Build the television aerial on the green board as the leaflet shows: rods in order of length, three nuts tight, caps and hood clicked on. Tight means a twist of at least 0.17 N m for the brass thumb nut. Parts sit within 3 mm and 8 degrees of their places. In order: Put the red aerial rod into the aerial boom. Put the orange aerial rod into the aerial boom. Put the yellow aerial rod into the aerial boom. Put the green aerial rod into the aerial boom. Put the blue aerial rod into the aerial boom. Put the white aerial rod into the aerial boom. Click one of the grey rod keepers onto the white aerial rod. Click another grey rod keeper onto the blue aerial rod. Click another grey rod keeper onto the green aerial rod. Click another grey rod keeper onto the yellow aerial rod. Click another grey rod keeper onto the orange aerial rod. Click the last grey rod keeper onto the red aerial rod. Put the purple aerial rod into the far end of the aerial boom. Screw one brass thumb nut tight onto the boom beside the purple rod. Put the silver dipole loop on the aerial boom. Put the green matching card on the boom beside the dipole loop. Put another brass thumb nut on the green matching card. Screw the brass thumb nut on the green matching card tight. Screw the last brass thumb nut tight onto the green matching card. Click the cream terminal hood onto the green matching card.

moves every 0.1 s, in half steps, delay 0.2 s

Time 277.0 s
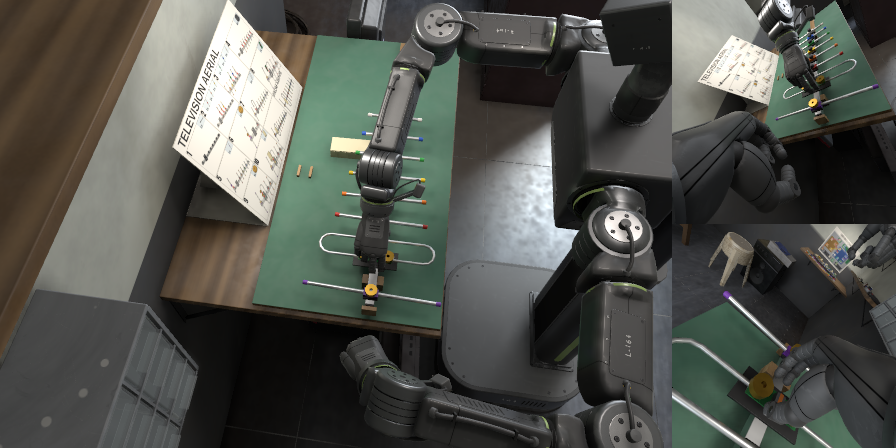C561 R515763378501600500484500401028t512518605i520559605m505559605r492533555l483533550e543696467 L507733314500600500537500407003t515472591i515449592m505463562r491466556l482467550e586701280

R478498542t506505499e502518533
R427500530t502501500e496548516
R426502499e492544482
R462502470t499500500e493524461
R530500462e496490464
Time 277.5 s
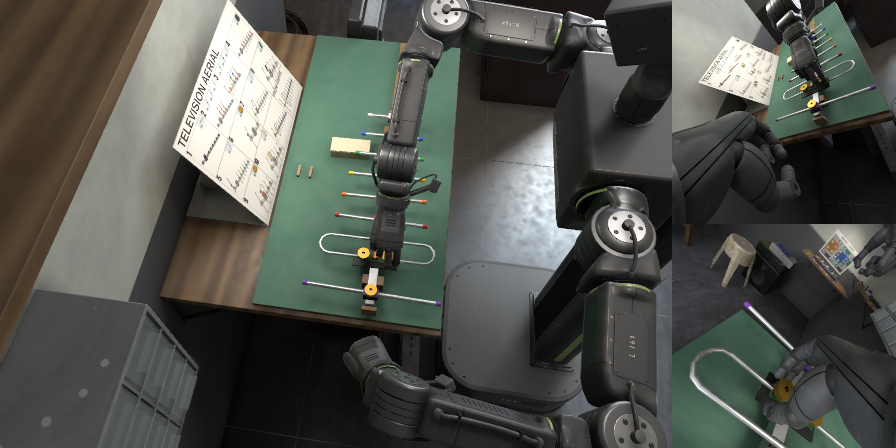C561 R519762382500600500484500401029t513519604i521561606m506562606r492533555l483533550e544694471 L508733314500600500537500407003t515472591i515449592m505463562r491466556l482467550e586701280

R579496472e503458480
R579496506
R547496534t509504501
R480496542t508506500
R427500530t502502500
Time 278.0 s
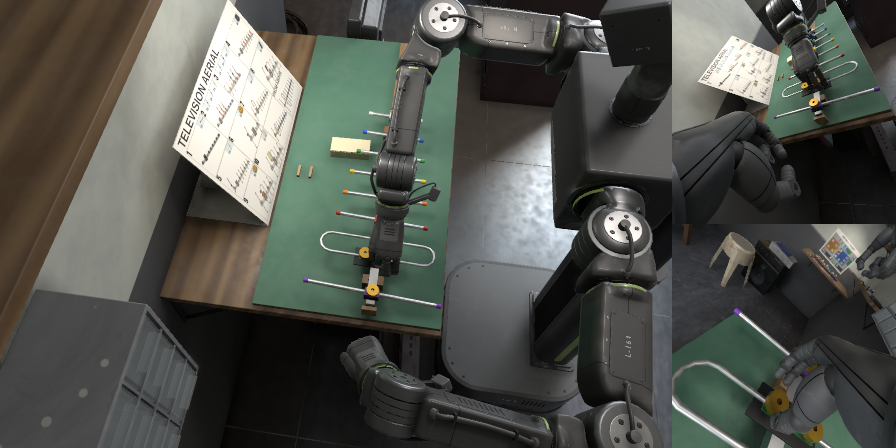C561 R522763378500600500484500401032t506515604i520559605m505559605r492533555l483533550e544691467 L507733314500600500537500407003t515472591i515449592m505463562r491466556l482467550e586701280

R427502497
R462504470t499499500e492520457
R528500461
R578496473
R579496506
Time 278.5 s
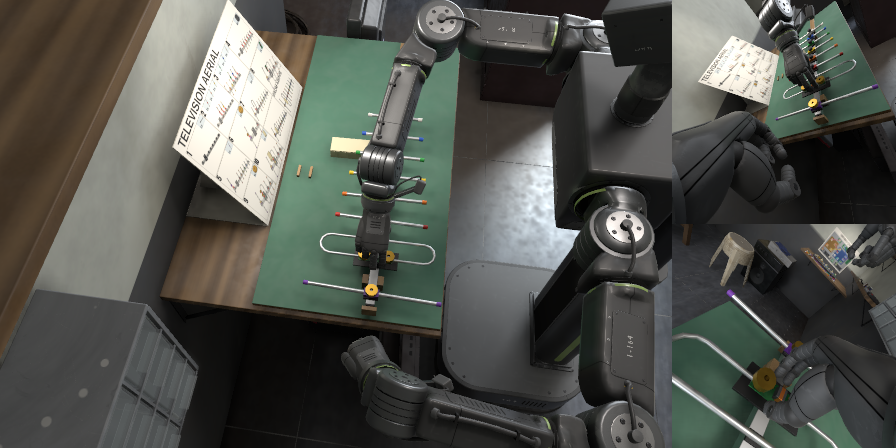C561 R513763380501600500484500401027t513520605i520559605m505560606r492533555l483533550e544697469 L507733314500600500537500407003t515472591i515449592m505463562r491466556l482467550e586701280

R545498533t508505500
R478498542t506506500
R427500530t501502500e496544516
R426502499
R462502470t499499500i499499500
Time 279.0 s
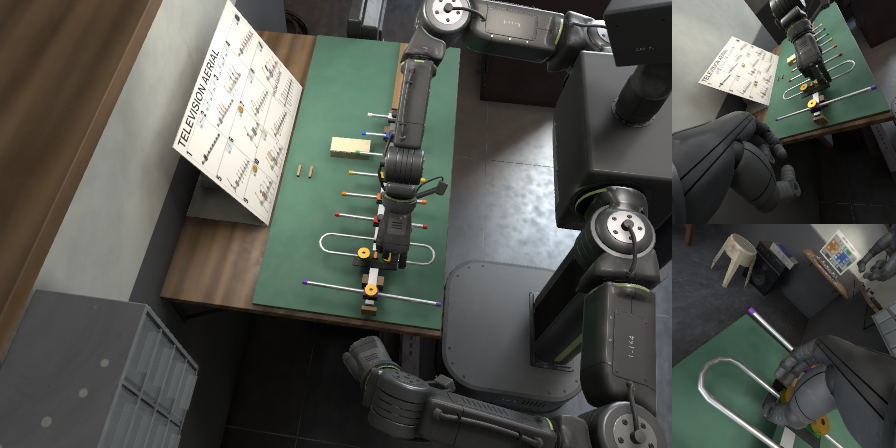C561 R523762381500600500484500401027t513519605i520559605m505560606r492533555l483533550e545691471 L508733314500600500537500407003t515472591i515449592m505463562r491466556l482467550e586701280

R528500461
R579496472e503454478
R579496506
R547498534t508505500
R478498542t506506500
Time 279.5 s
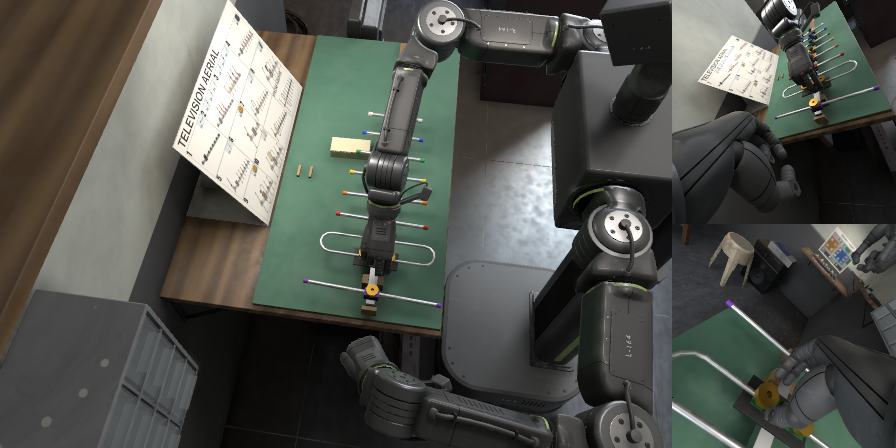C561 R518763377500600500484500401031t505515604i520559605m505559605r492533555l483533550e544693466 L507733314500600500537500407003t515472591i515449592m505463562r491466556l482467550e586701280

R430500533t502502500
R449500506
R497502485500494500500t499501500i500498500m500497499
R523500481501456502500t500506499i499493499m500498499
R521498491501416502500t499500500i500498500
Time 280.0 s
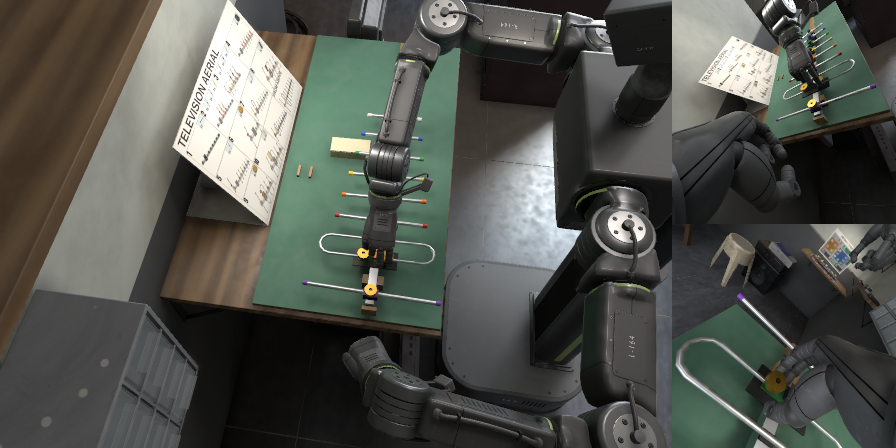C561 R516762382500600500484500401029t513520605i520563606m505560606r492533555l483533550e544695471 L508733314500600500537500407003t515472591i515449592m505463562r491466556l482467550e586701280

R508496500500388500500t500499500m500499500
R503498503497386497500t500499500i500497500m500498500
R501498502497420497500i500494500m500496501
R504498501499472498500i500494500m500495500
R503498503502538500500i500499500m500495500e500486527
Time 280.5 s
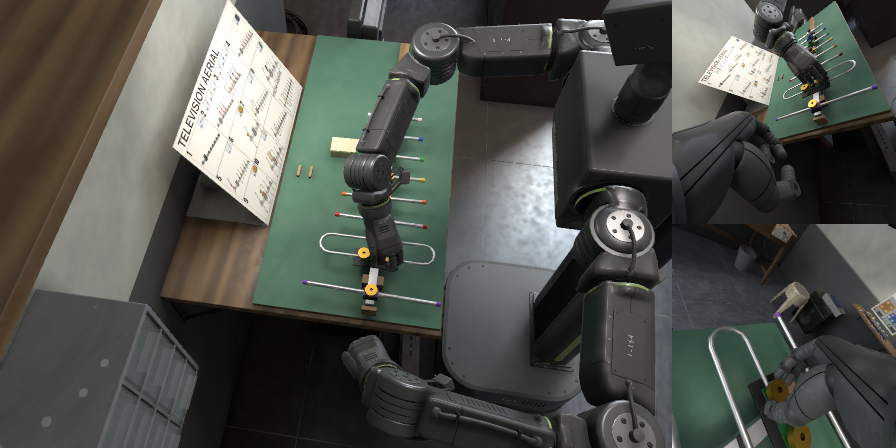C561 R518762381499600501543501410024t513521604i520557606m505558605r492533555l483533550e543709463 L508733314500600500537500407003t515472591i515449592m505463562r491466556l482467550e586701280

R503500505501588502500t500504499i500497499m500499499
R503500505500612502500t501513497i499492498m500496498r500501499l500500499e504432563 Le494500501
R503498503498614501500t502523492i498487495m499491495r500500498l500500498
R504496501496606499500t504527489i497484494m499486494r500500497
R506498501498598500500l501500498e509400478
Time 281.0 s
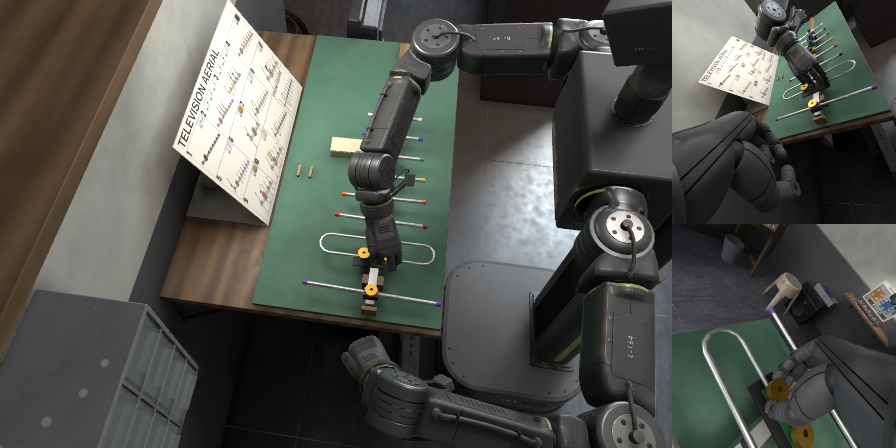C561 R519763380499600502517502401019t512523604i520554606m505555605r492533555l482533549e543704468 L508733314500600500537500407003t515472591i515449592m505463562r491466556l482467550e586701280

R503498503498590500500t509526489m499484493r500500498l501500498e505454487
R501498502498566501500t511520493i498491497m499486494r500500498
R499496504496538501500t511516495i498494498m500488495
Rt505507498i499498499m500494498r499500500
R499498504500500500500t501500500i500501500m501500500r500500501l500500501
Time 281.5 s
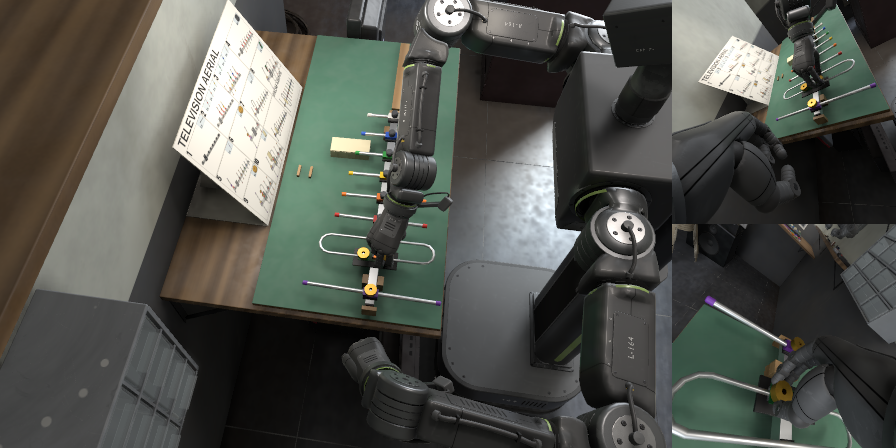C561 R519763380500600501447501415014t505525603i520549604m505556605r492533551l483533546e545688468 L508733313500600500537500407003t515472591i515449592m505463562r491466556l482467550e586701280

R501500504502470500500t501499500i500502500m500501500
R501500504502438500500t501498500i500502500m500501500e499520514
R498500501500414500500t501498500i500503500m499501500e494580525
R498498501498398500500t500497500m500501500e492624515
R500498502498386500500i499502500
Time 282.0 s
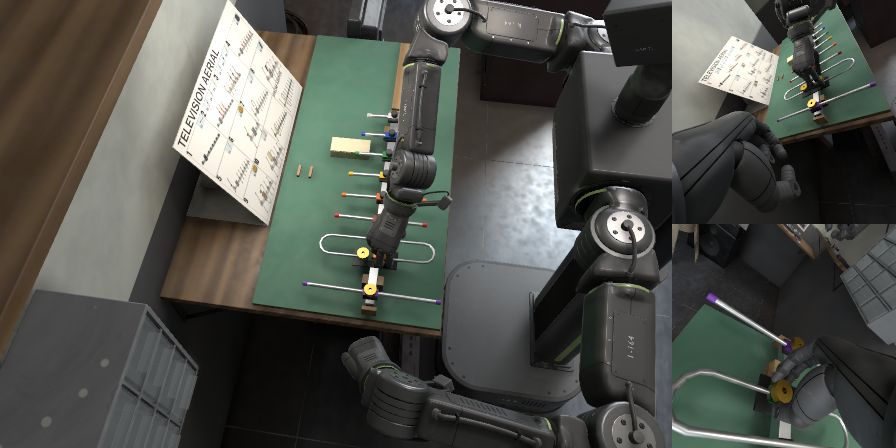C561 R519762380500600501456501410018t506524603i521552605m505558606r492533552l483533547e544689469 L508733314500600500537500407003t515472591i515449592m505463562r491466556l482467550e586701281

R501498502497378497500m500500499
R504498499497378497500t500501500e496552415
R506496499497410497500t500501500m500499500
Ri500497499
Ri500496499
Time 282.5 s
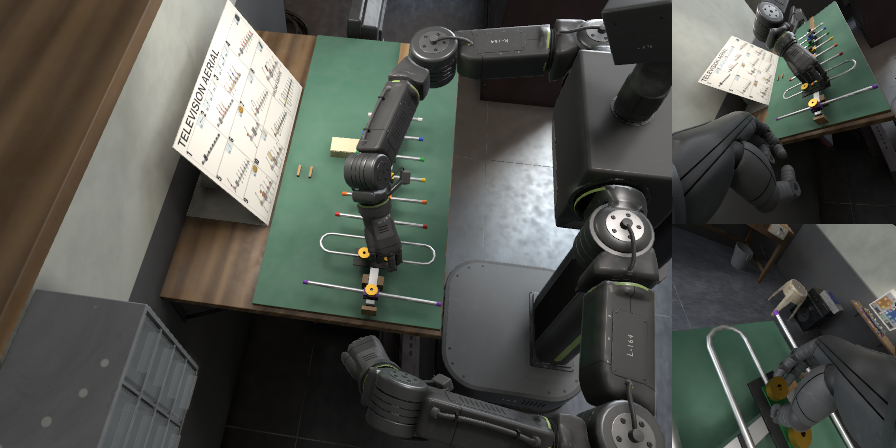C561 R518763381500600501541501409024t506521603i520557605m505558605r492533552l483533547e543711464 L508733314500600500537500407003t515472591i515449592m505463562r491466556l482467550e586701280

R502498500
Rt497504499
Rt505501501i499501500m500497500r499500504l500500503
Rt505500501m500495500
R504500501i500502501m500494500
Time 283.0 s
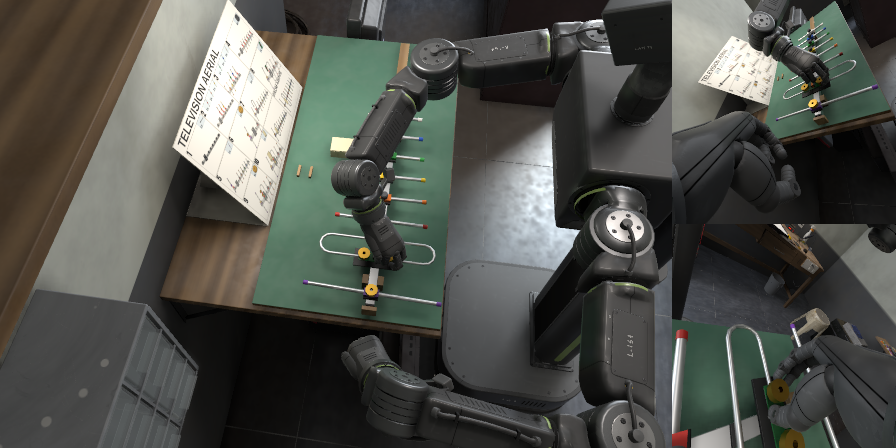C561 R519762381500600500558500419025t507519604i520555605m505558605r492533552l483533547e543712459 L508733314500600500537500407003t515472591i515449592m505463562r491466556l482467550e586701280

R503500503500504500500t502503500i500500501m500499499
R503500503500506500500t502512497i500496499m500496497r500501499l500500499
R501498504500512500500t502522494i499490497m500491496r500500497l500500498
R503498503500518500500t502523492i499489496m500489495
R503498503500528502500t502517495i499493498m500490496r500500498l501500498
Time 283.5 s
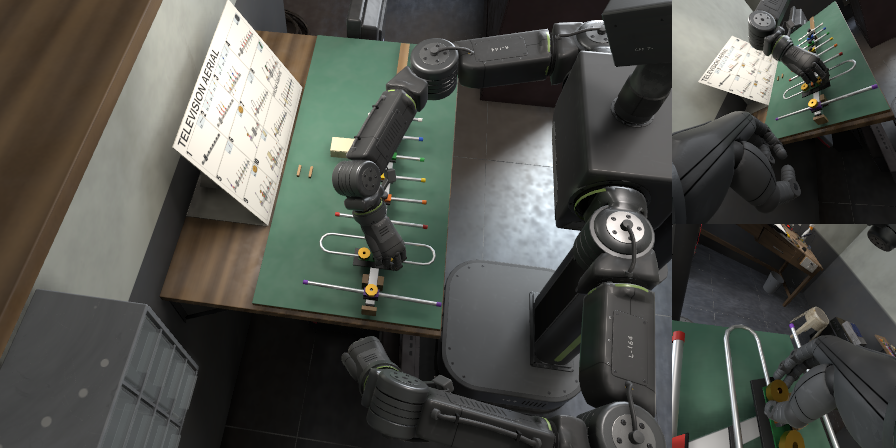C561 R519763380500600500557500418020t512522604i520556605m505555605r491533556l482533550e543712460 L508733314500600500537500407003t515472591i515449592m505463562r491466556l482467550e586701280

R504498501500538502500t502518494i498491497m499488495r500500498l501501498
R503498503500542500500r500500498e501486531
R503498503498544500500t504519493r500500498l500500498
R501498502498546500500t506520493r500500498l500500498
R501498502500546500500t508522492i498490497m500487495r500500498
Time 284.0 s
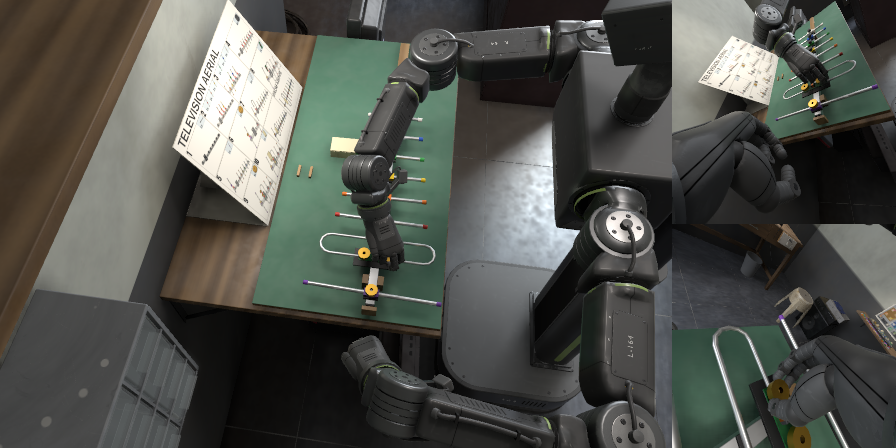C561 R519763381500600500536501407016t510525604i520554605m505554605r491533552l482534547e543710466 L508733314500600500537500407003t515472591i515449592m505463562r491466556l482467550e586701280

R504498501500546500500t508519493i499491497m500489495r500501498l500501498e500462516
R504498501500546500500t509522492i498489497m500487495r500501498
R503498503498546500500t511525490i498489496m499486494
R503498503498544500500t512525489i498489496m499485493r500501499l500501499
R503498503500536500500t513526489r500501499
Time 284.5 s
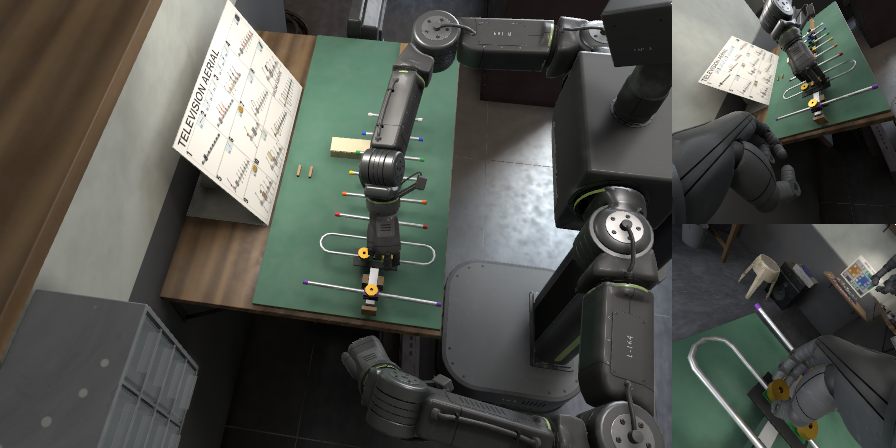C561 R519763380500600500501500400015t507525603i520552604m506554605r492534549l482534544e544703471 L508733314500600500537500407003t515472591i515449592m505463562r491466556l482467550e586702280

R503498503500526500500t514525489
R503498503500520500500
R503498503500496500500t516525489i497489496m498484493r500501499
hold
hold
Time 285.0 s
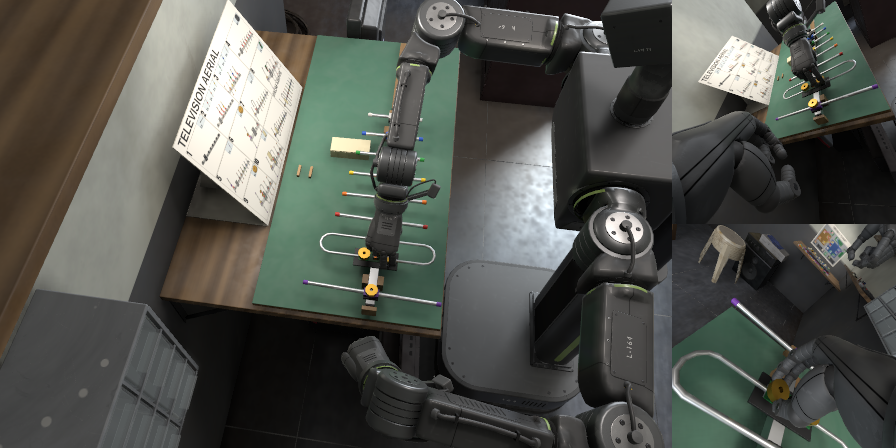C561 R519763380500600499476500403014t506526603i521552604m506554605r492535547l482535543e544696471 L508733314500600500537500407003t515472591i515449592m505463562r491466556l482467550e586702280

Rt516526489
hold
Rt512519493i498491497m499489495
Rt504506499i499497499m500497499
Rt500499500i500501500m500501500
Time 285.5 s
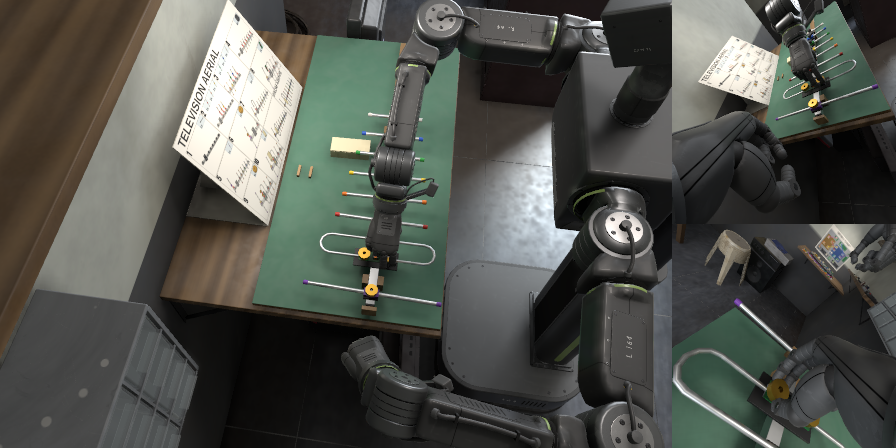C561 R519763380500600500481500402015t508526603i520553605m505554605r492536547l482535543e544697472 L508733314500600500537500407003t515472591i515449592m505463562r491466556l482467550e586702280

Rt500499500i500501500m501501500
Rt501498500i500502500m500501500
Rt501498500i500502500m500502500
Rt501497500i500503500m500502500
R502498500t501498500i500502500
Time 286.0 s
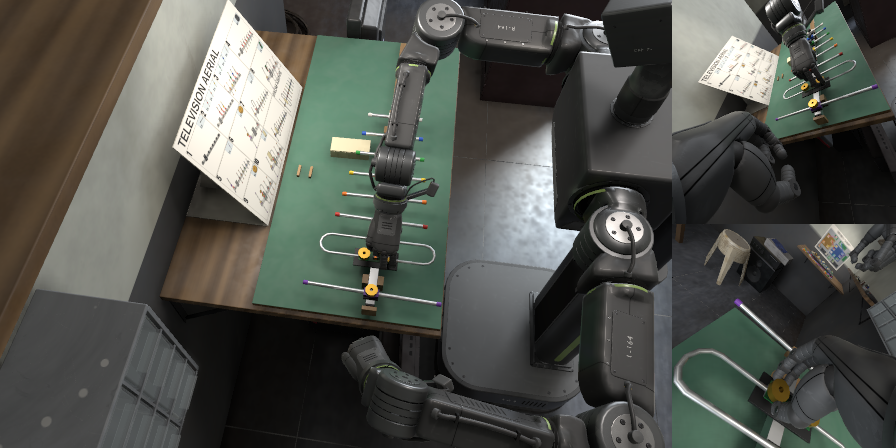C561 R519763381500600500480500402020t506523603i521555605m505557605r492536547l482535543e544697472 L508733314500600500537500407003t515472591i515449592m505463562r491466556l482467550e586702280

Rt502498500i499500500r500500501l500500501
Rt503499501i499500500r500498505l501498504
Rt504499501r500499504l500499503
Rr500498504l500498504
Rr500500504l500499503
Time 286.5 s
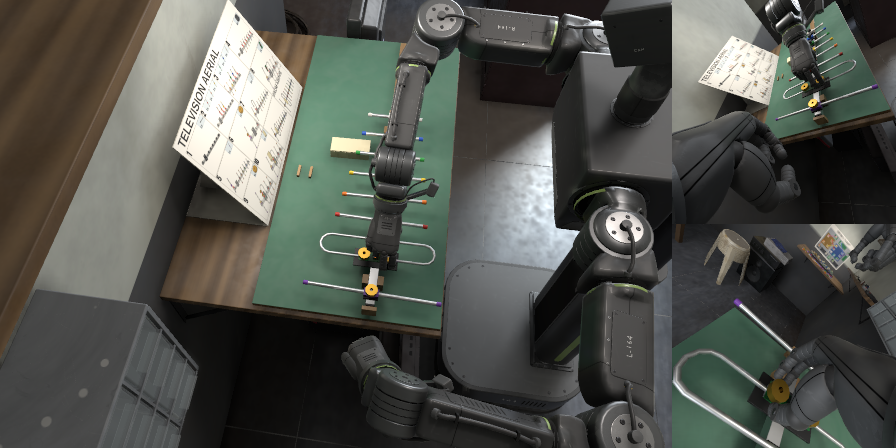C561 R519762380500600500480500402024t509520604i520557605m505558605r492534550l482534545e544697471 L508733314500600500537500407003t515472591i515449592m505463562r491466556l482467550e586702280

Rt501500500i500501500l501499503
hold
Rr500500502
R502494507t501497500i500504500m500504500l500500501
R499478522t501491500i500510500m500509500
R492462543t501487500i500513500m500513500
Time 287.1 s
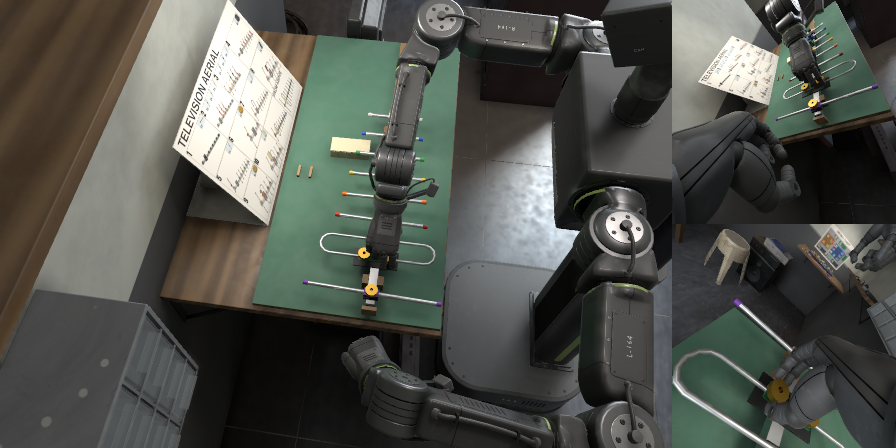C561 R519762380500600500480500402025t512520604i520558605m505558605r492534555l482533549e544697471 L508733314500600500537500407003t515472591i515449592m505463562r491466556l482467550e586702280

R485458572500498500500
R479468596
R477480612500496500500e530506589
R476490620e533508584
R476494620
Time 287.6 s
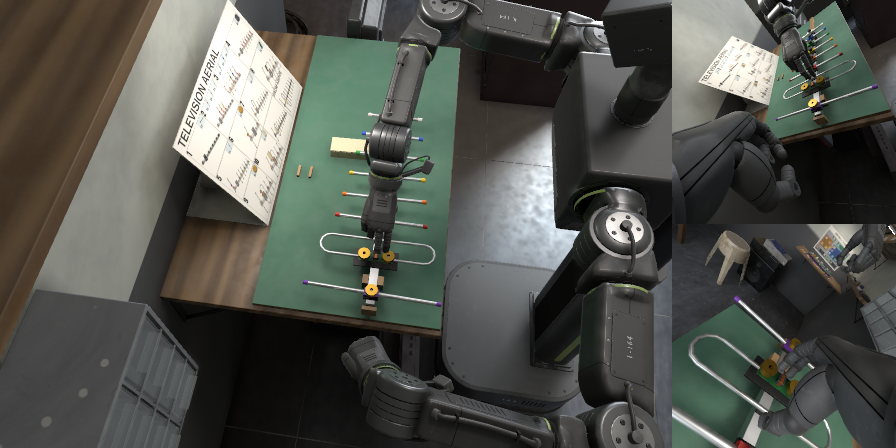C561 R516756392500600500481500402051t513508604i520571605m505571605r492534556l482533550e547695482 L508733314500600500537500407003t515472591i515449592m505463562r491466556l482467550e586702280

R474496619500498500500
R474498619502496500500
R473500621e539520561
R473502621e537516552
R474502619500498498500e534516545
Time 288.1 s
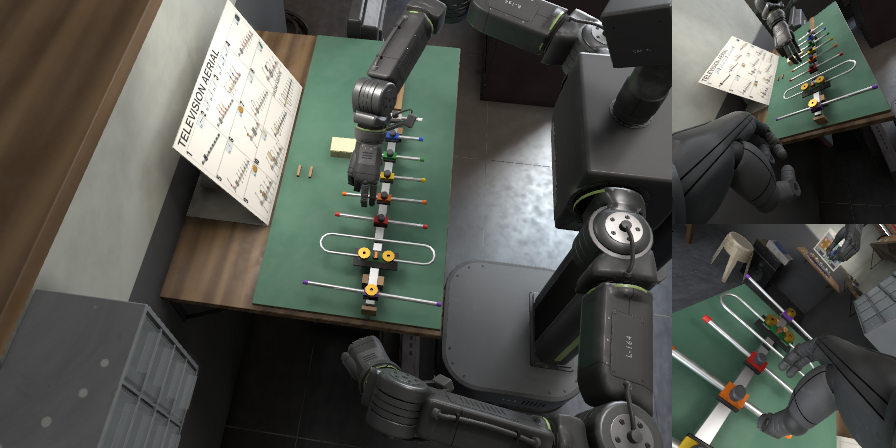C561 R510754419499600499483499401052t513507604i520572605m505572605r492534556l482533550e555699501 L508733314500600500537500407003t515472591i515449592m505463562r491466556l482467550e586702280

R477506614e531518540
R479508606500496500500e526514531
R480512592
R484514576502498500500
R488520557
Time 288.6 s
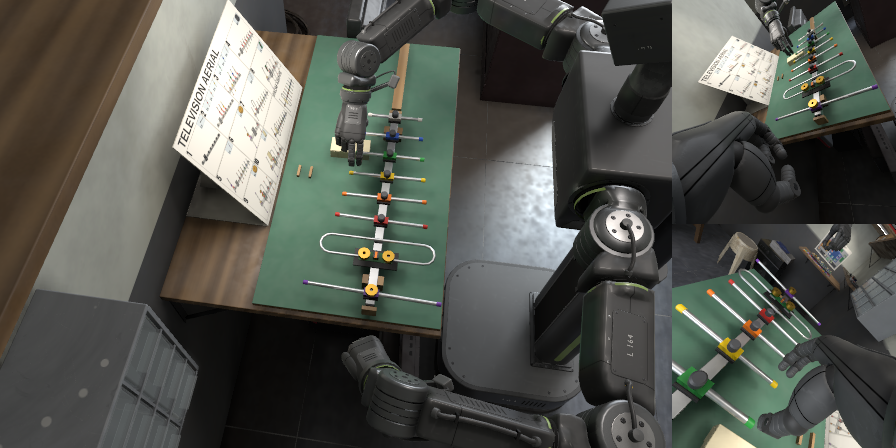C561 R504756445500600499485499401052t513507604i520572605m505572605r492534556l482533550e564703512 L508733314500600500537500407003t515472591i515449592m505463562r491466556l482467550e586701280

R493524537
R497516522
hold
hold
hold
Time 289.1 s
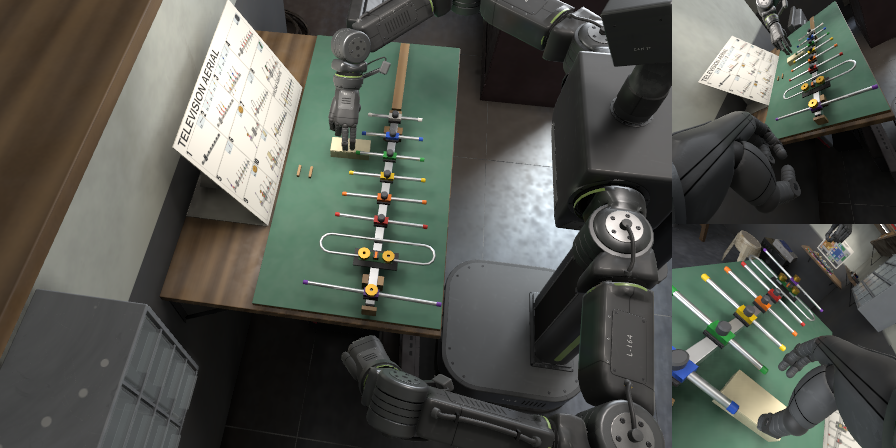C561 R501760457500600500486500401052t513507604i520572605m505572605r492534556l482533550e566706514 L508733314500600500537500407003t515472591i515449592m505463562r491466556l482467550e586702280

R500516502
R497534503
R497546503500498500500
R499546504
R501540502
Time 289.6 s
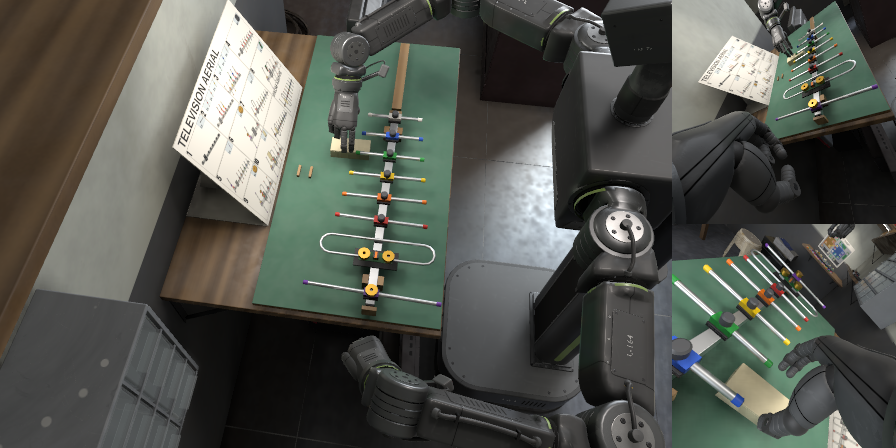C561 R500764458500600500486500401052t513507604i520572605m505572605r492534556l482533550e566707514 L508733314500600500537500407003t515472591i515449592m505463562r491466556l482467550e586702280

R502530500
R502516500
hold
hold
Rt500504500i500496500m500497500
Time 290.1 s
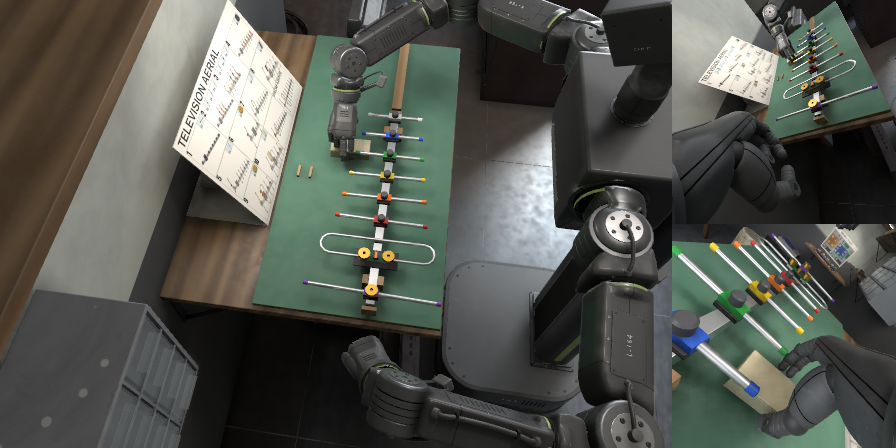C561 R500771458500600500487500401052t513507604i520572605m505572605r492534556l482533550e565712513 L508733314500600500537500407003t515472591i515449592m505463562r491466556l482467550e586702280

Rt500509500i500491500m500492500
Rt500505500i500494500m500494500
Rt500513499i500494500m500494499r500500499l500500499
Rt502529493i499487498m500487496r500500497l500500498
Rt504542482i498478494m499480492l501500498
Rt505542480i498476493m499478491l501500498
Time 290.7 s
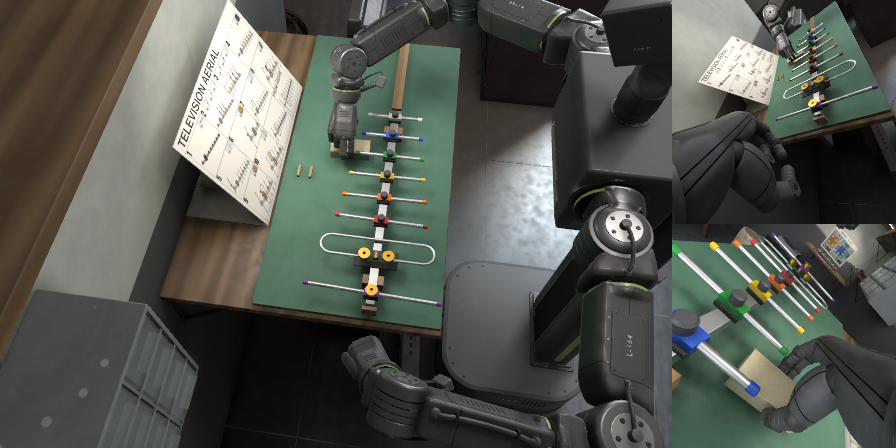C561 R500771458500600500487500401038t513514604i520565605m505565605r492534556l482533550e565712513 L508733314500600500537500407003t515472591i515449592m505463562r491466556l482467550e586702280

Rt505543479i497474492m499476491r500500498l501501498
R501496502r500500498
R491496504t505541480r500500498l500500498e494496492
R481496504t504537484i500479494m500481493r500500498l500500498e485496484
R470498505t503530489i501484496m500485495r500500498e479498476
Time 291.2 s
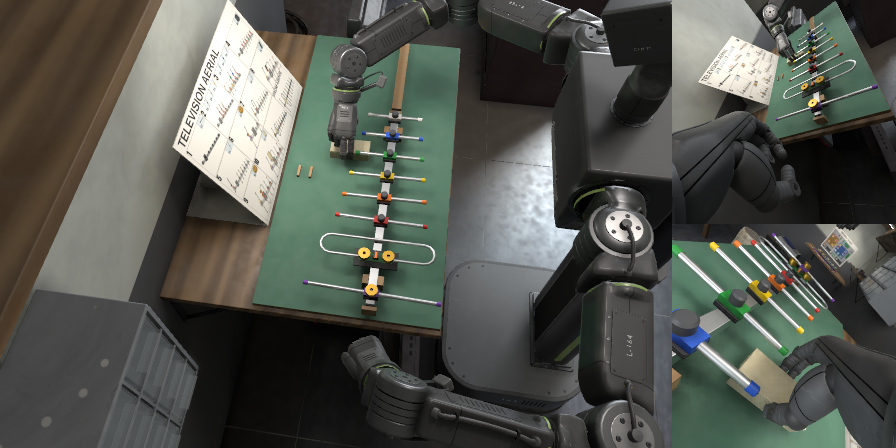C561 R500771458500600500487500401033t513518604i518564605m505564605r492534552l483533547e565712513 L508733314500600500537500407003t515472591i515449592m505463562r491466556l482467550e586702280

R464498506t501522494i500488498m501490498r500500498l500500498
R464498506t501517496i499491499m500492499r500500498
R470494505t500513497i499493499m500494499l500501499
R483472504t500510498i500494499m500495499r499501499l500501499
R494444499t501516496i499490498m500491497
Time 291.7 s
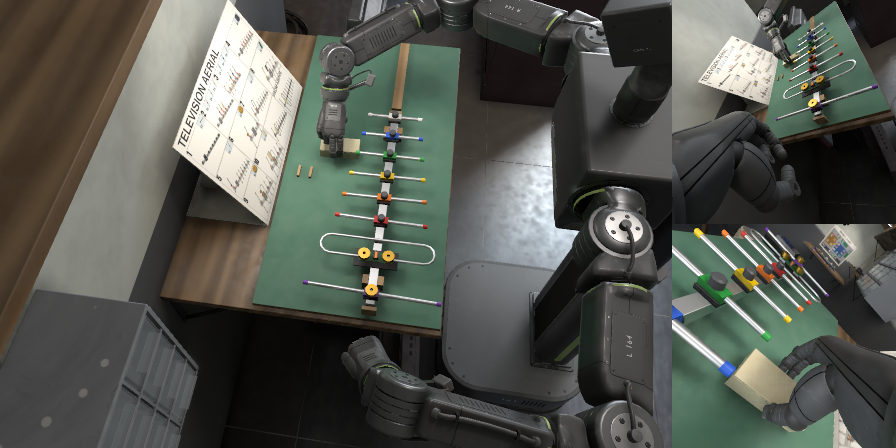C561 R492771459500600500487500401035t513517605i520564605m505564605r492534549l482533544e560712508 L508733314500600500537500407003t515472591i515449592m505463562r491466556l482467550e586702280

R507420479t502526493i499486497m500487496l500501500
R515414454t504538485i498480494m499481493r500501500e496454499
R524430426500502500500t505542481i498477493m499479492r500501499e493456494
R529450404r500501499
R534472391t505540482i498478494m499480492l500500499
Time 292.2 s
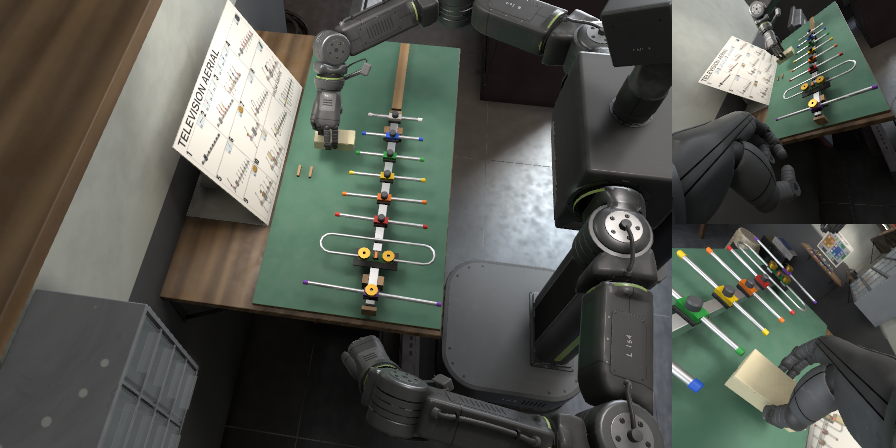C561 R491759455500600500487500401034t512516604i520563605m505563605r491535548l482535543e559706507 L508733314500600500537500407003t515472591i515449592m505463562r491466556l482467550e586702280

R535484387t504537485i498480495m499482494
R535492387t503531489i498483496m500485495e474486461
R535498387t503524492i498487497m500488496e472484454
R536498385t502518496i498490498m500492498e471482448
R536498385498502501500t502513498i499493499m500494499
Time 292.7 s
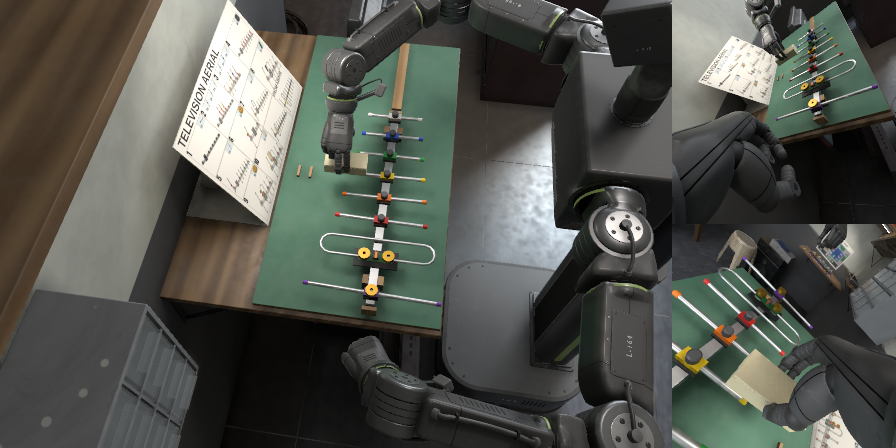C561 R498752431500600501486501401034t513517605i520563605m505563605r491536547l482535543e555701501 L508733314500600500537500407003t515472591i515449592m505463562r491466556l482467550e586702280

R536500385t501515497i499492498m500493498
R535498387t502521495i499489498m500491498
R534500391t502527492i499486497m499488496e473486426
R530502398t503535487i499482495m499484494e476488427
R527504412t504538484i498480494m499482493e480492429
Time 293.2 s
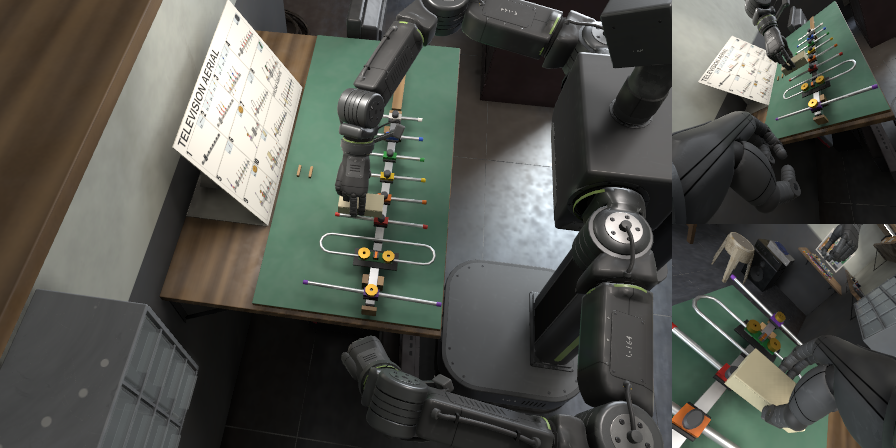C561 R505752404500600500485500401035t513516605i520563605m505563605r491536547l482535543e548697488 L508733314500600500537500407003t515472591i515449592m505463562r491466556l482467550e586702280

R524506426500502500500t504539484i498479494m500481493e486496439
R520510443t504538484e489502450
R517514457t503536486i498480495m500482494e493504461
R510510476t503532488i498483496m499485495
Rt502528491i498485497m499487496
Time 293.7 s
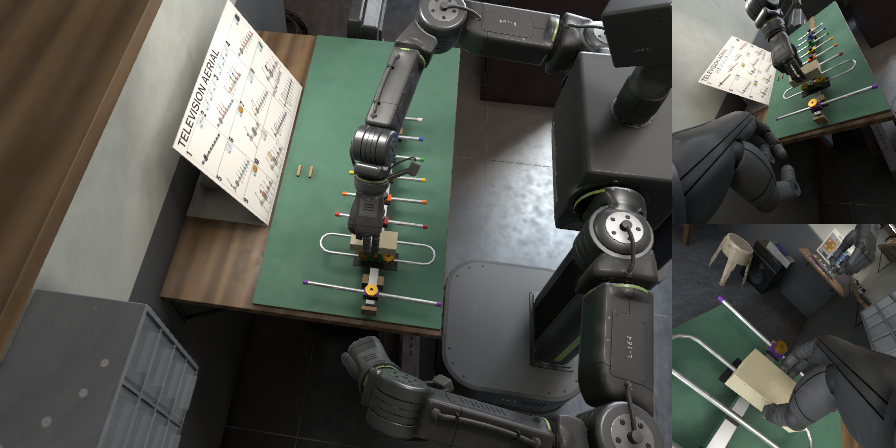C561 R511753384500600501484501401033t513517605i520563605m506563605r491536547l482535543e544695473 L508733314500600500537500407003t515472591i515449592m505463562r491466556l482467550e586702280

Rt502522494i499488498m499489498
Rt502518496i499490498m499491498
Rt501515496i500491498m500492498
Rt501515497i499490498
Rt501520495i499488498m500490497
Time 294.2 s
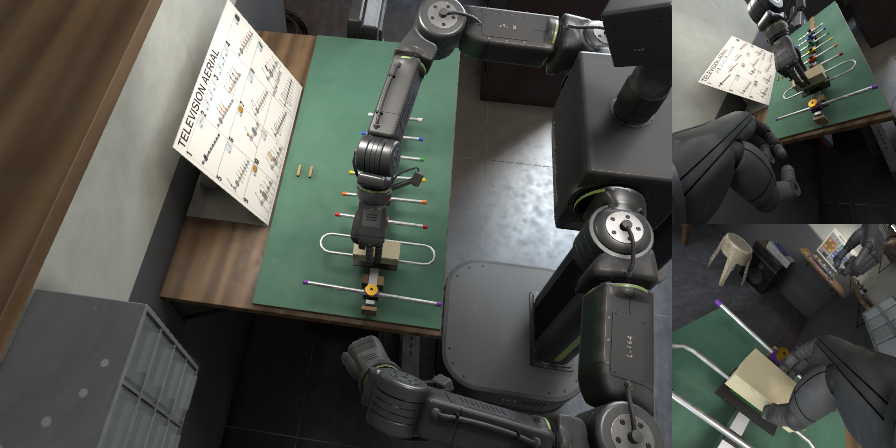C561 R512755381500600500484500401034t513516605i520563606m505564606r491536547l482535543e544695470 L508733314500600500537500407003t515472591i515449592m505463562r491466556l482467550e586701280

R503500503t503531490i498484496m499485495
R503500505t504538485i498480495m499482494
R502504507498500500500i498480494
R503508505
R503512503t504536486i498481495
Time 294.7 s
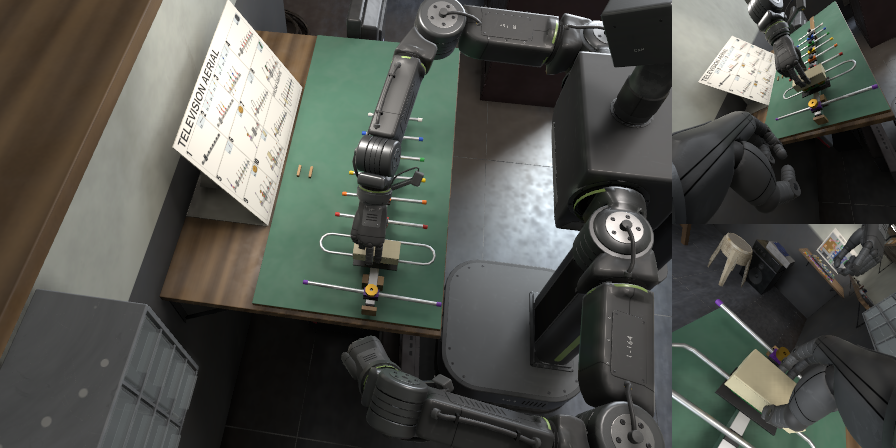C561 R512755381500600500484500401034t513516604i520563605m505563605r491536547l482535543e544695470 L508733314500600500537500407003t515472591i515449592m505463562r491466556l482467550e586701280

R502516500t503532489i499482496m500485495
R502518500t502528491i499485496m500487496
R502520500t502525493i499487497m500489497
R503518503t502521494i499489497m499490497
R503514503t501519496i499490498m499491498
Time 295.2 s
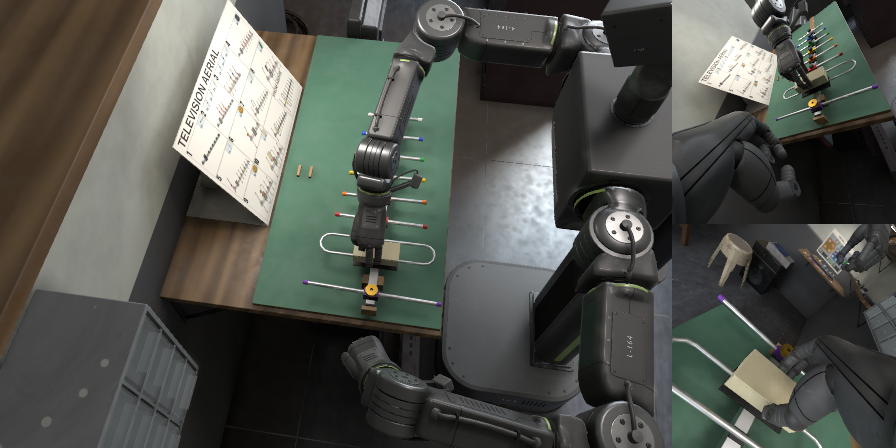C561 R512758381500600500484500401034t513516604i520563605m506563605r491536547l482535543e544697470 L508733314500600500537500407003t515472591i515449592m505463562r491466556l482467550e586701280

R503512503t501518496
R501512502t502523494i499487498m500489497
R501514502t502527492i499486497m500488496
R501516502t503532489i498483496m499485495
R504518501t503535487i498482495m499484494
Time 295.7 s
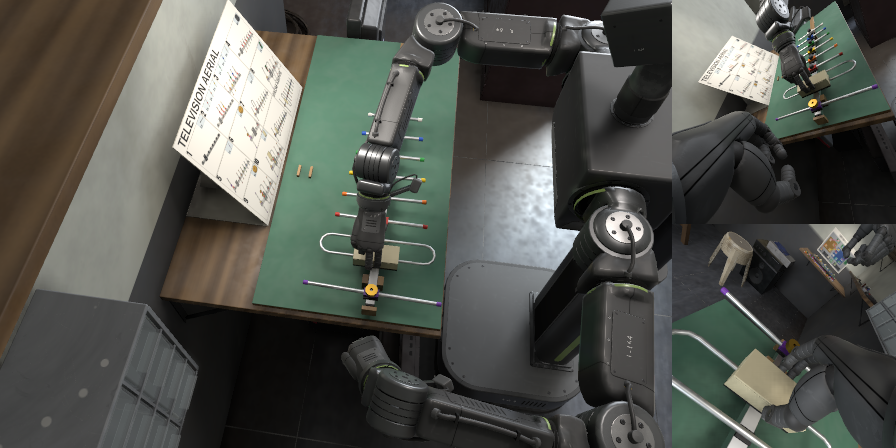C561 R512762381500600500484500401034t513516604i520563605m505563605r491536547l482535543e544699470 L508733314500600500537500407003t515472591i515449592m505463562r491466556l482467550e586701280

Rt504536487i498481495m499483495
R501510502t502519496i499490498m500491498
R501500502t501500500i500500501m501500500
R501496502t500499500i500501500m500501500
R503496503t500499500i500502500m500502500
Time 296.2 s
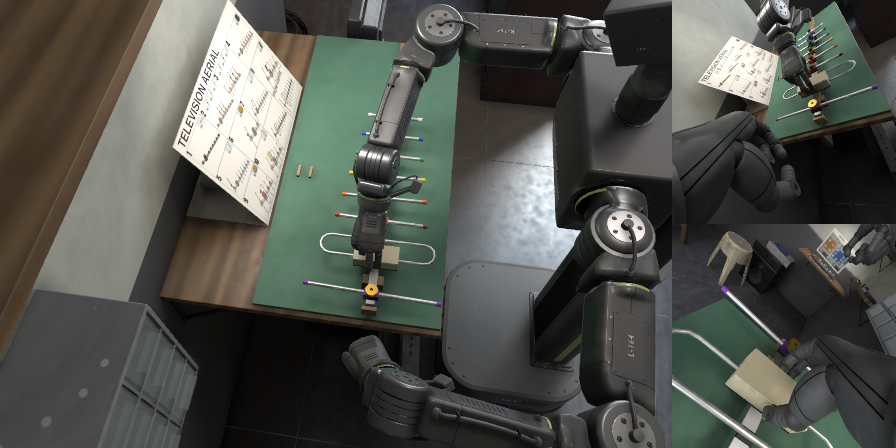C561 R512762381500600499484499401034t513516604i520562605m505563605r491536547l482535543e544700470 L508733314500600500537500407003t515472591i515449592m505463562r491466556l482467550e586701281

R503496503t500499500i500502500m500502500
Rt500498500i500503500m500503500
Rt500495500i500505500m500505500r500500502l500499503
Rt500496500i500503500m500503500r500499503
Ri500502500r500499506l501498505
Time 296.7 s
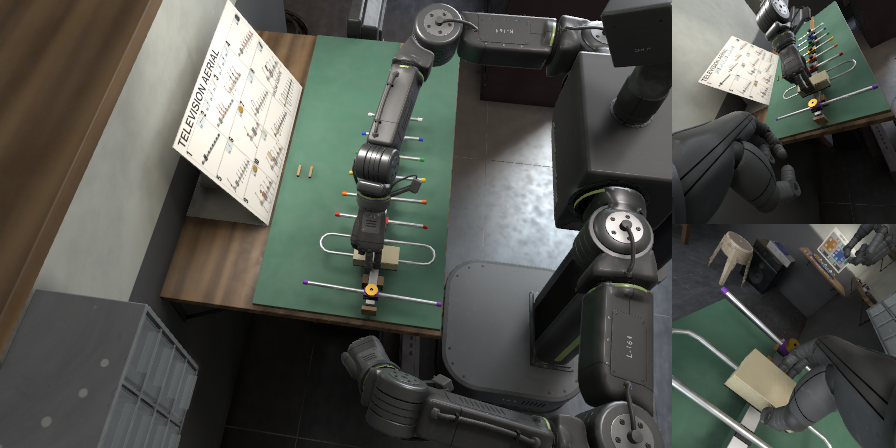C561 R512762381500600500484500401040t513513605i520566606m505566605r491536547l482535543e544700470 L508733314500600500537500407003t515472591i515449592m505463562r491466556l482467550e586702280

Rr500499505l500500503
R503482503r500500503l500500503e500486498
R503454503r500500502e502470500
R514422503e506454510
R532402505t500501500l501500501e510440517
